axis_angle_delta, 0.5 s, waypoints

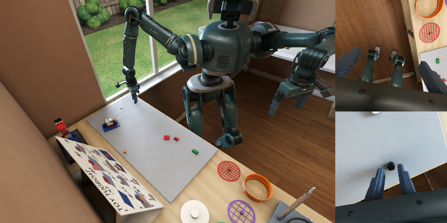R -121 -515 41, 0 0 -100, -97 -23 0, 25. L 475 21 310, 0 0 -100, 0 -100 0, 110. Base. Camera 851 -540 797, -71 18 -68, 28 96 -4

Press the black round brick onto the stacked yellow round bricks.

right position: 0.0 -0.2 -1.7
left position: 0.0 0.0 0.0
base: 0.0 0.0 0.0
